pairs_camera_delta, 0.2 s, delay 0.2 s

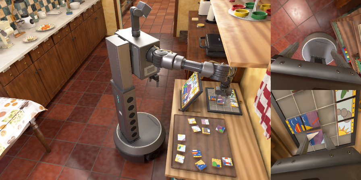R 678 82 1504, 8 77 63, 96 11 -26, 49. L 192 -69 1955, 7 78 63, 55 49 -68, 110. Base. Camera 1826, -7 -78 -63

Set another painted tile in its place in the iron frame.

R: position x=-1 y=+5 z=+4 rotation rx=-0.2 ry=-1.9 rz=-1.6 grip=-5 | L: position x=+0 y=+0 z=+0 | base forward=+0 left=+0 turn_left=+0.0
